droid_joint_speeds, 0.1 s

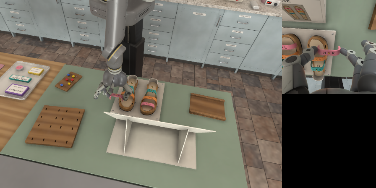R joints -46 48 -10 120 26 17 76, 409 263 104, 0 -1 -100, 35 -94 1, 67, tips 0 -46 176, 30 100 173, 0 44 178, -30 100 174. Torso joints 959. Base. Camera 919 665 847, -59 -30 -75, -51 86 6

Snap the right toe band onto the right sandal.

[-0.31, 0.15, 0.00, -0.09, 0.15, -0.05, 0.26, 0.66, 0.000, 0.000, 0.000, 0.000, 0.000, 0.000, 0.000, 0.000, 0.000, 0.000, 0.000, 0.000, 0.000, 0.000, 0.000, 0.00]
